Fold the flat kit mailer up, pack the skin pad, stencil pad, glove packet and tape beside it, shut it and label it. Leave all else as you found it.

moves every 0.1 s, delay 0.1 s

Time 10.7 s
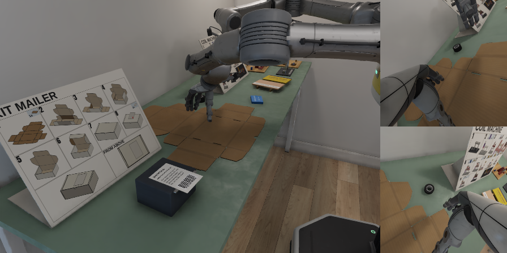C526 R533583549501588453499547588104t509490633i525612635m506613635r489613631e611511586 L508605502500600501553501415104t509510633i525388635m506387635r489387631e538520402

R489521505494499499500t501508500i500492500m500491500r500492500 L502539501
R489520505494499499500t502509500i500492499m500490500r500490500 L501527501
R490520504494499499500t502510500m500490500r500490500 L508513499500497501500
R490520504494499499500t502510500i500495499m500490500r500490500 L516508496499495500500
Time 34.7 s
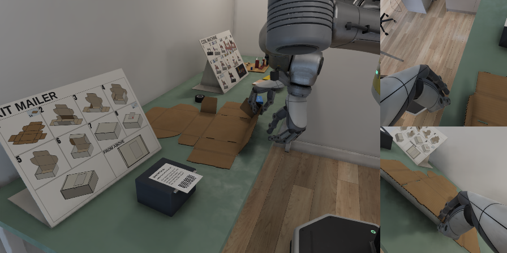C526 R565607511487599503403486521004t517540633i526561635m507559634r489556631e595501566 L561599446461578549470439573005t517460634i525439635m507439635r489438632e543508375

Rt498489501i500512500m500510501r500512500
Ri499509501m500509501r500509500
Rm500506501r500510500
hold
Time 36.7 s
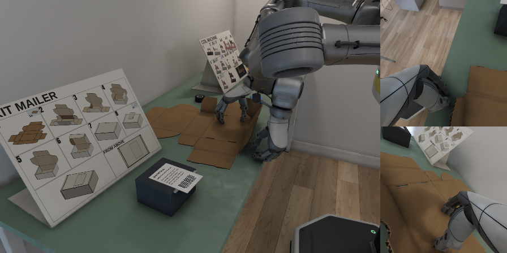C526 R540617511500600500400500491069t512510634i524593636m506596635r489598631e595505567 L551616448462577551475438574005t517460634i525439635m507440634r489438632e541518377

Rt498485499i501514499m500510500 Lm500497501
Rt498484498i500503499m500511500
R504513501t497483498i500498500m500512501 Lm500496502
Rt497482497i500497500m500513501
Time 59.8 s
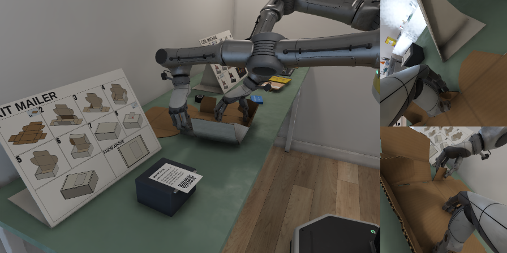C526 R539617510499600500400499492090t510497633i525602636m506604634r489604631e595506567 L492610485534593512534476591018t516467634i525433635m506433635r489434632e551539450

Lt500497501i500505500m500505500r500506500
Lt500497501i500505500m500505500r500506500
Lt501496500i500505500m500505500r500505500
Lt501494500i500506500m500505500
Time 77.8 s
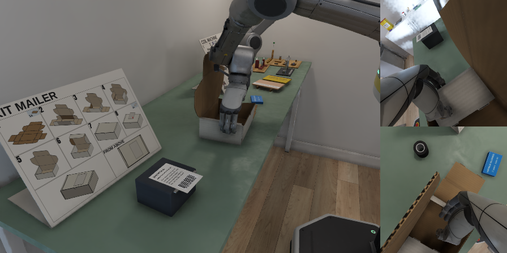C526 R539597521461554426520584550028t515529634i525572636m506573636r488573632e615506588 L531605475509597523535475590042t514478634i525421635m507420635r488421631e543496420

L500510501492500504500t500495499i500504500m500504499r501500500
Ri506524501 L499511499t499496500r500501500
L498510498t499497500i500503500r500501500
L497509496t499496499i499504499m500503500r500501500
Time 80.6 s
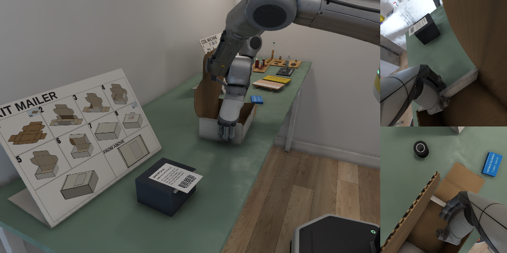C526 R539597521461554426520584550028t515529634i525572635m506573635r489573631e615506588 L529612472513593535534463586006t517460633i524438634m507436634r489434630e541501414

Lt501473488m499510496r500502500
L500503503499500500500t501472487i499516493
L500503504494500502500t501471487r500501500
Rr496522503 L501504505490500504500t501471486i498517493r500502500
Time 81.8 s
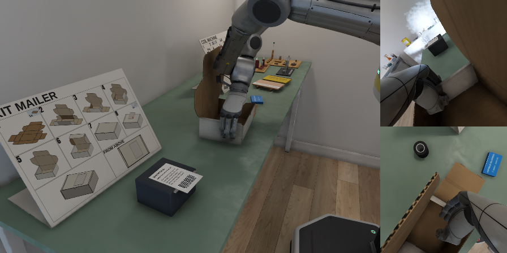C526 R539597521461554425520584550027t515529634i525572635m507572635r488573631e615506588 L530612472500600501537499593003t518457631i523437634m506437634r489437631e547502437

L499506501500500500500t499474487r500506498
Lt499474487
Ri505525500 L499506502499500500500t497481493i497514495m500509496r500504499
L499507502497500501500t496487496i497510496m500507497
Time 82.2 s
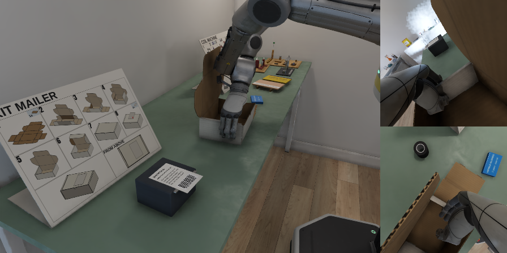C526 R539597521460554426520584550028t515529634i525573636m507572635r489573631e615506588 L530612472500600500537500593003t518457631i526438634m506437634r489437631e547502438

L499507502496500501500t495492497i498508497m500506497r500503499
Ri505524500 L500507502496500501500t495494498i499507498m500505498
L500507503496500502500t495496498i499505498m500504498r500502499
L500506503496500502500t495496499i499504499m500503499
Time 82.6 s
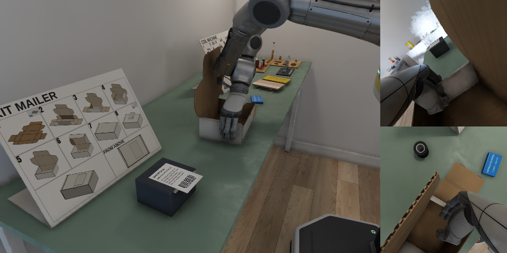C526 R539597521461554426520584550027t515529634i525572636m507572635r489573631e615506588 L530613472498600495537506593005t517459632i525438635m507438634r489437631e548503441

L501506503496500501500t496497499m500502499r500501500
L501505503496500501500t496497500
L501504503497500501500t496498500i500504499r500501500
Lt496498500
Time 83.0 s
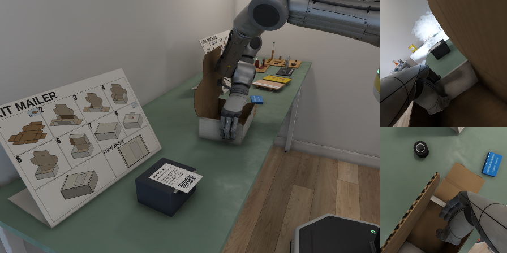C526 R539597521461554426520584550027t515529634i525572635m507572635r489573631e615506588 L530614472496599489537512592006t517459633i524437635m507437634r489436631e549505445

Lt496498499i500504499m500502500
Lt496498499
Rr497521503 Lt497499499i499503499
L500502501501500500500t498499499i499502499m500501499r500501500
L500500501503500499500t500500501i500501500m500500499r500501500
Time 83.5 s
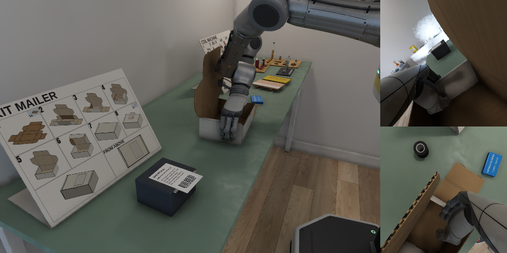C526 R539597521461554426520584550027t515529634i525572635m507572635r489573632e615506588 L530614473495599488537512592007t517460633i525437635m507436635r489436631e550505446

L500498501505500498500t500500501i501500500r500499500
L500496500506500497500t500501500i500499500m500499500
L499495500506500497500r500499499
Rr496521502 L499495500505499498500t500501499i500499499m500499499r500499499
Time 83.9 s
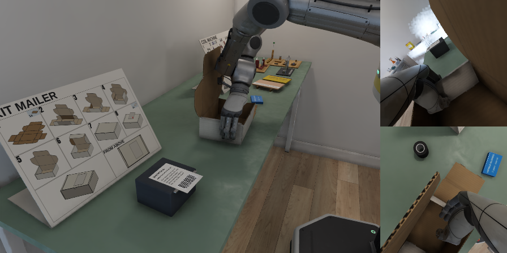C526 R539597521461554426520584550027t515529634i525572635m507572635r489573632e615506588 L530613473498600495537505593011t517462634i525434636m507434635r489434632e548503442

Ri506526501 L499496500504499499500t499505500i500495500m500495500r500494500
L499498500502500499500t499507500i500494500m499493500r500493500
Lt499508500m499495501r500495500
Lt499506500m500499501
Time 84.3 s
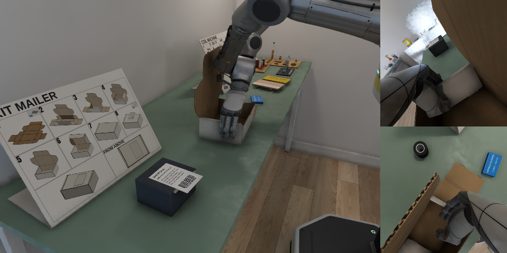C526 R539597521461554426520584550027t515529634i525572636m507572635r489573632e615506588 L530611473500600500537500593025t515469634i525429635m507428634r489428631e547501438

hold
Lm500501500
L500501499
Ri506525501 L500502498t500499501
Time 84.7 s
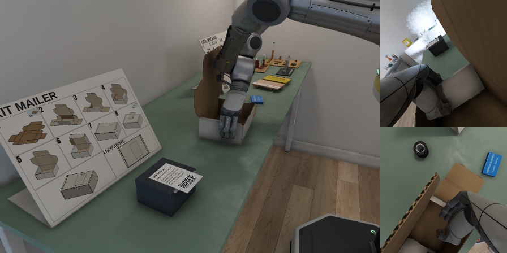C526 R539597521461554426520584550027t515529634i525572636m507572635r489573632e615506588 L530611473500600500537500593030t514474634i525428635m507428635r489427631e547501438

L499502498t500498501
Lt500497500
Rr496521502 Lt501496500
hold
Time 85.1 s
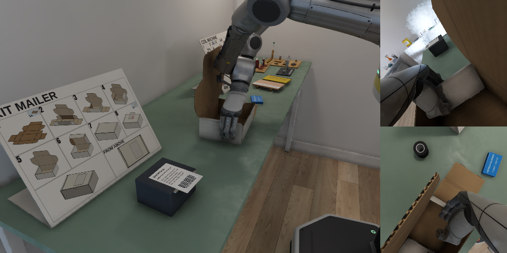C526 R539597521461554426520584550027t515529634i525572636m507572635r489573631e615506588 L530612472500600500537500593030t515474635i525428635m507428635r489427631e547501438

Lt501496499
hold
Ri506524500 Lt501496499
L500500499t500498500i500501500m500501500r500501500
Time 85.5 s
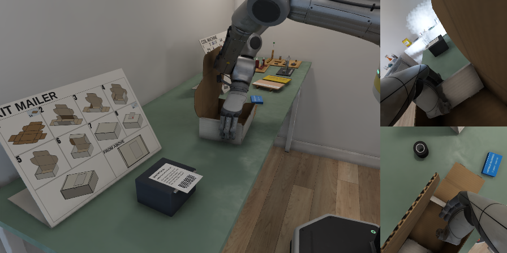C526 R539597521461554426520584550027t515529634i525572636m507572635r489572631e615506588 L530612472500600500537500593028t515472634i525428635m507428635r489427631e547501438

L503501497506499504500t500499500i500505500m500505500r500504500
L507501494513499509500r500505500
Rm500501500 L511501491517499511500i500505500m500504500r500505500
Ri506526500 L511502491517499510500t501491498i499502499m500500499r500505500
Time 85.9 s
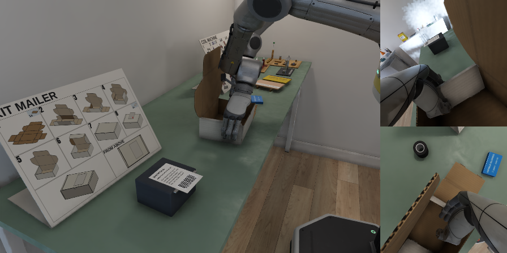C526 R539597521461554425520584550026t515529634i525571635m507571635r489572631e615506588 L531612471491599512536492593024t515472634i525432635m507433635r489431631e547499435

L507501494513499506500t502479494i499507497m500502498r500503500
Ri506527501m499501500 L503501497508499501500t504468488i498513494m500506497
L500500499504499498500t504467485i498515494m499508497
Rr497522503 L499500498504500497500t502474488
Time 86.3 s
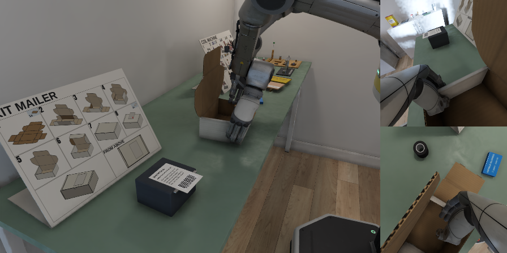C526 R539597521461554425520584550027t515529634i525571635m506572635r489572631e615506588 L534612470484595528536479591005t517459631i524438633m507436633r489435631e546494429

L498501498506500497500t502473487i498515494m500507497r500503500
Ri505527501m501500500 L498501497509500496500t502472487i498516494m500508498
L498501497510500496500t503471486m500509497r500505498e495499476
L499501497510500495500t503469485i499516493r500506498
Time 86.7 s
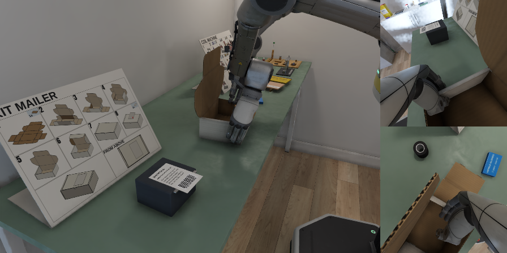C526 R539597521461554426520584550028t515529634i525572636m506573635r489573632e615506588 L534612470488592537535469588005t517460632i523439633m506437633r489436632e544494423

L499501498510500495500t503468485i499515494r500505498
L499502498511500495500t503467484r500504499
L499502498512500495500t503467484
L498502498512500495500t503467484
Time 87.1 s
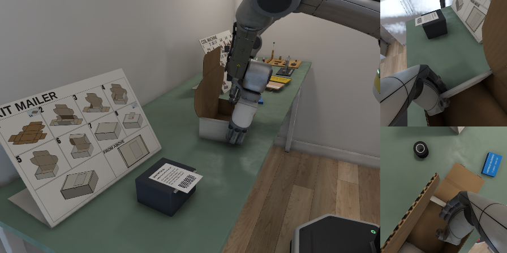C526 R539597521461554426520584550028t515529634i525572636m507572635r489573632e615506588 L534612470492588548533457584007t517461632i523440633m507436633r488436631e543494414

Ri505525500 L499502498511500495500t503467485r500505498
L499502498t503466485
Lt503465484i499515494r500504498
Rr496522502 Lt503465484
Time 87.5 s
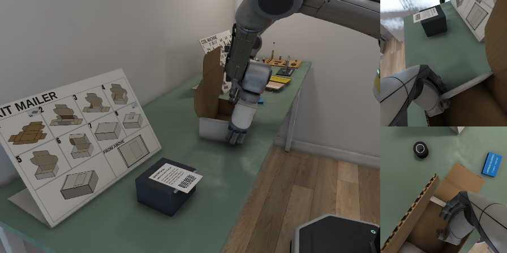C526 R539597522461554426520584550027t515529634i525572635m507572635r489573632e615506588 L534612470494586550533454583010t516463633i523439633m507435633r488435631e542495411

Ri506526501 Lt503465484r500504499
Lt503466484r500503499
Rm499500500 Lt503466484
L499502499503501498500t503466484
L500502500496501501500t503466484
L500501502492500503500t503467485
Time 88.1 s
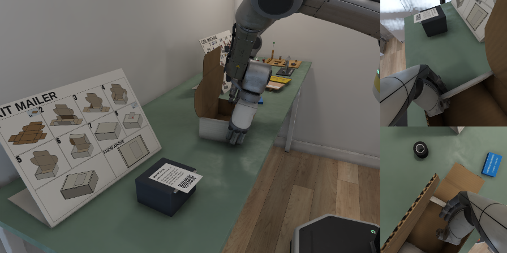C526 R539597521461554426520584550028t515529634i525572636m506572635r489573631e615506588 L534612470493587548533456584008t517461632i523440633m507435633r488435631e543494412

Rm501500500 L501501503489500504500t503467485
L501502503487500505500t502468485e507501533
L501502503487500505500t502468485
L500502501497500501500t502469485i499516493r500502500
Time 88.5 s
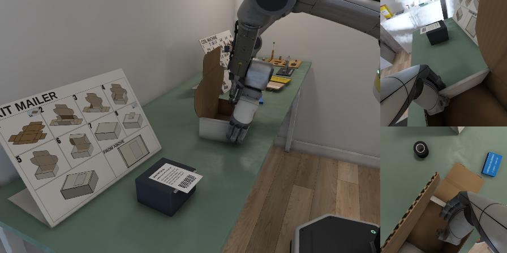C526 R539597521461554426520584550028t515529634i525572636m507572635r489573631e615506588 L534612470486594532535474590005t517459632i523439634m507437634r488436630e545494425

R499501500500500500500i506526500m500501500 L499501500502500499500t502470485
Lt501471486i499518492m499510496r500503499
Ri505522500 Lt501471485r500504499
Ri500501500r498511500 Lt501470485i498516493
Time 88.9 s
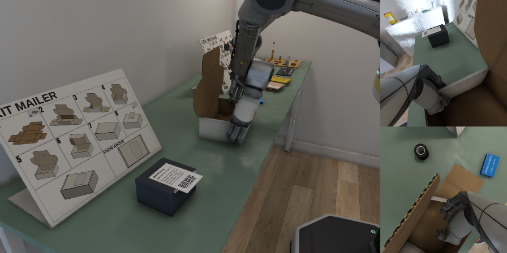C526 R538596521460555427521583551038t515529634i529592636m507573635r487582633e615504587 L534612470485594530536477591004t517458632i524439634m506437634r488436631e546494428

Ri497487500r499511501 Lt501470485
Ri496480500r499509501 Lt501470485
Ri496483499r500508501 L500501500t501470485i496516493
Ri498489499r500506501 Lt501470485
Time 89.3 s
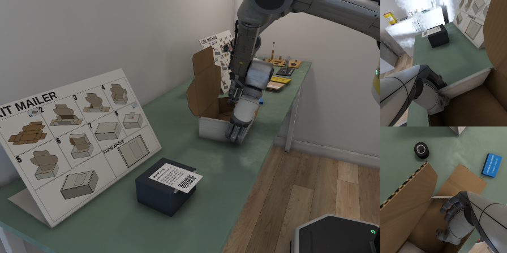C526 R538596522461554426521584550034t515529634i527584636m507573635r487581633e615505588 L534612470485594529536477591004t517458632i526439634m506437634r488436631e546493427

Rr501505501 Lt501470485m500510495
R502502499r501504500 Lt501471485
Rr501503500 Lt501471485i498517492
Rr501502500 Lt501471485
Rr501500500 Lt500473487i499515494m499509496
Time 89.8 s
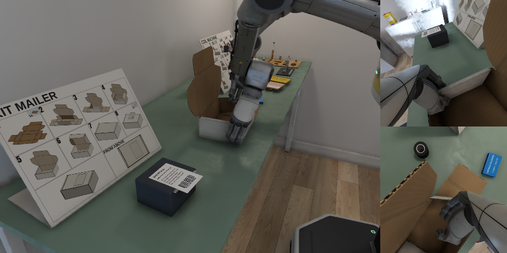C526 R539597521461554426520584550028t515529634i525573635m507573635r488580632e615505588 L533612470485594530536477590004t517458632i524439634m507437634r488436631e546493427

Rr500499500 L500501499505500498500t499479491i499511496m499507497r500503499
Rr500498500 L500501498510500495500t498484494i499508497m500506498r500502500
Rr500498500 L499502497514500494500t498487496i499506498m500505498r500501500
Rr500498500 L499502496514500494500t497489496i499505498m500504498
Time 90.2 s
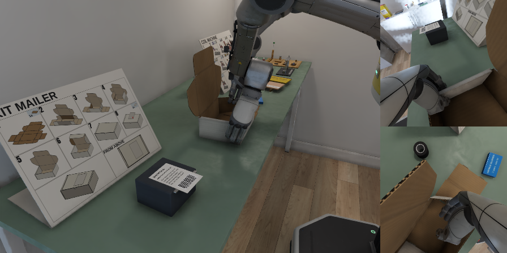C526 R539597522461554426520584550028t515529634i525573635m507573635r489578632e615505588 L533612470489592537535468588006t517460633i524439634m507437634r488436631e545493423

Rr500498500 L499502497514499494500t497489496i499503499m500503499
Rr500499500 L500502498514499493500t497490496i500502499
L500502498510500495500t497490497r501500500
Ri499500500r499503501 Lt498490497i500501500m499504499
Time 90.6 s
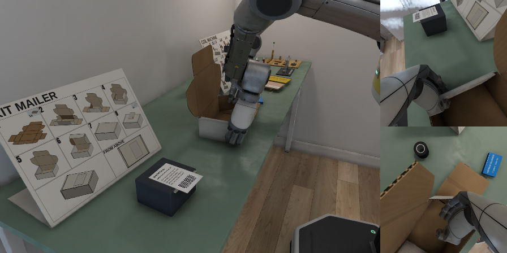C526 R539597521461554426520584550028t515529634i525573635m507573635r489570631e615505588 L533612470495585553531451581011t516464633i524439634m507435634r488434632e542495409

Rr499505502 Lt498488497r500500501
Rr499506502 L501501500503500499500t498488497i500501500
R501500499i500499500m500499500r500505501 Lt498489497i500501500r500501500
R503490497500501500500t500503500i500498500r500503500 Lt498488497r500502499
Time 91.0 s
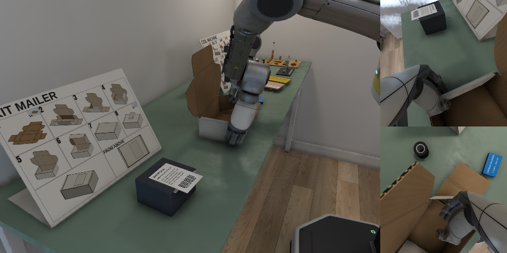C526 R539597522461554426520584550028t515529634i524573635m507573635r488570631e615505588 L533612470496584554532450581013t516466634i525438634m506434635r489433632e542495407

R506479495500503500500t501508498i500496499m500498499 Lt499488497
R506479493497510506500t500499500i501500500m499500500 L501501500t499489497
R505488489493517513500m500500501 Lt498491497
R497494479492516514500t499496501i500502501 Lt498492498
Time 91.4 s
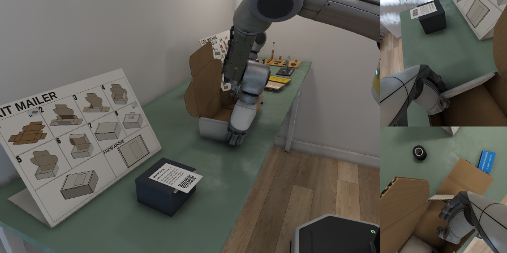C526 R540591520455552428521585548022t516533633i525570635m507572635r488573631e617500588 L533612470496584555532449580009t517462633i525438634m506435635r489434632e542495406

R488495467494511510500e472479470 Lt498493498i500502499
R478497457497506504500r500500501e460483459 Lt498493498m500505498
R473498452e459492457 Lt498493498
R473500451e461502458 Lt498492498
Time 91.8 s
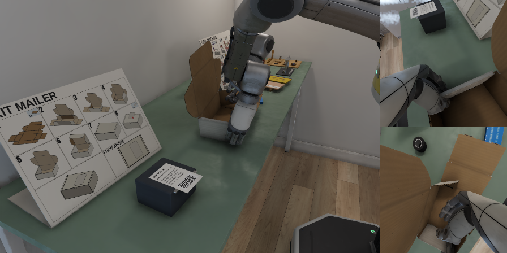C526 R533589506436537433516592536027t515529634i525572636m507572636r488573632e609492578 L533612470496583555531448580008t517462633i525439634m506436634r489434632e542496406

R473499452e465505460 Lt498492498
R477500457r500500499e471507464 Lt498492498m500503499
R480501462e476510469 Lt498492498i499502500
R482502465e479511471 Lt498492497m500504499
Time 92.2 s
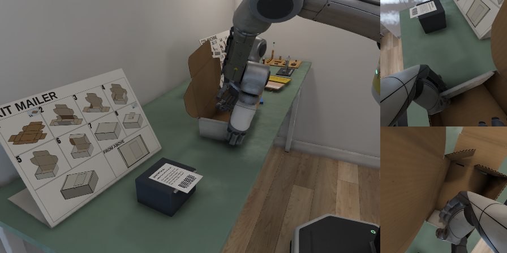C526 R522589488436538433516592537027t515529634i525572636m507572636r488573631e595492562 L533612470496583555531448580008t517462633i525439634m506436634r489434632e542496406

R484502468500500501500e482512474 Lt498492498
R490502479 Lt498491497i500503499
Lt498491497
R501499499 Lt498491497
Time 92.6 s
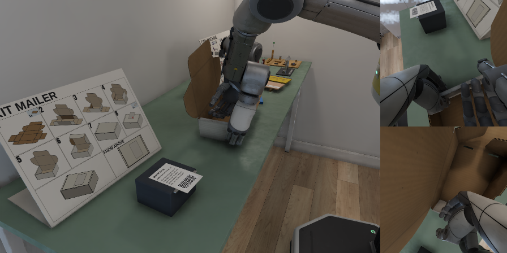C526 R516590477436538433516592537027t515529634i525572636m507572636r488573631e589495551 L533612470496583555531448580007t517462633i524439634m507437635r489434632e542496405

Lt498491497
Lt498491497
R499501497 Lt498491497
R498503494 Lt499491497
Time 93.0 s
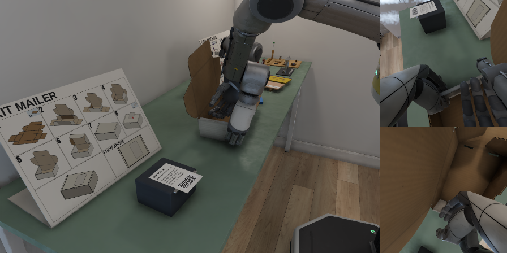C526 R516590477436538433515592537027t515529634i525572636m507572636r488573631e588495551 L533612470496583555531448580007t517461633i525439634m507436635r489434632e542496405

R499505495 Lt499491497m500504498
R501506498 Lt499491497
R502504502 L501500501t499491497
R503502505 L502500502t499491497
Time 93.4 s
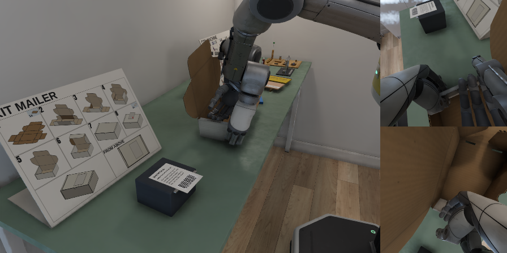C526 R515592475436538433515592537027t515529634i525572636m507572636r489572631e587497549 L533612470496583555531448580007t517461633i525439634m507437634r489434632e542496405

R504502506r500502501 L502500503t499491497
R504501506 L502500503t499491497
R504500505 L502500503t499491497
R503500505r500502501 Lt499491497
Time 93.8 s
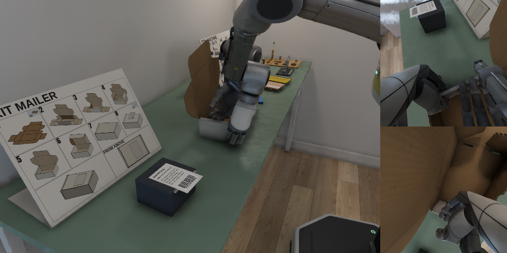C526 R516593477436538433516592537027t515529634i525572636m507572636r489572631e588497551 L534612471496583555531448580007t517461633i525439634m507437634r489434632e542496406

R503500503r500502501 Lt499492498r500502499
R502500502 L501500501t499491498
Lt499491498
Rr500504500 Lt499491497r500501500
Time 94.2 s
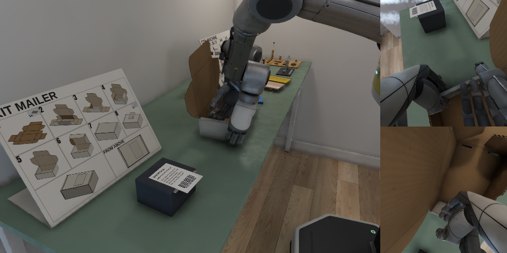C526 R517593478436537433516592537027t515529634i525572636m507572636r489571631e588497552 L534612471496583555531448580007t517462634i525439634m507437634r489435631e542496407

Lt499491497
R500499497 Lt499491497
R499498494r500505501 Lt499491497
R499499494 Lt499491497
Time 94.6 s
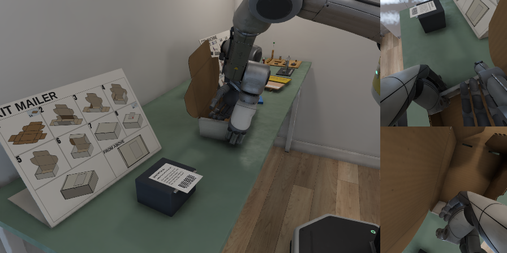C526 R517593478436538433516592537027t515529634i525572636m507572636r489572631e588497551 L534612471496583555531449580007t517461633i525439634m507437634r489435631e542496407

R499501497 Lt499492497
R500503499 Lt499492497
R501504500 Lt499492497
R502503502 L502500501t499492498
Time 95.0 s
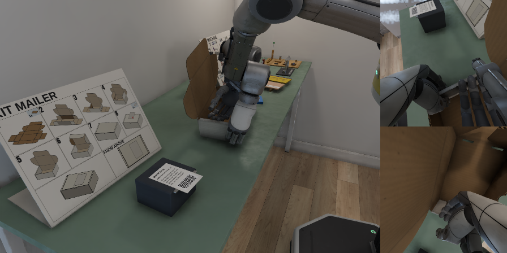C526 R516593477436538433516592537027t515529634i525572636m507572636r489571631e588498550 L534612471496583555531448580007t517461633i525438634m507437634r489435631e542496406

R503502504m500501500r500505502 L502500502t499492498
R504502506r500506502 L502500503t499492498
R504502506m500503500r500507503 L502500503t499492497
R503502506r500508503 L502500503t499492497
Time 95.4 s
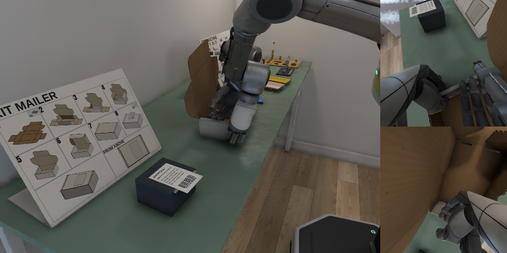C526 R517594478436537433516592536026t515529634i525572636m507570635r489569630e588498551 L534612472496583555531448580007t517461633i525439634m507437634r489435631e542496407

R503502506r500509503 L502500503t499491497m499505498
R503501505m499504501r500511502 L502500502t499491497i499503499
Lt499491497
R502502502m500504501r500512502 Lt499491497
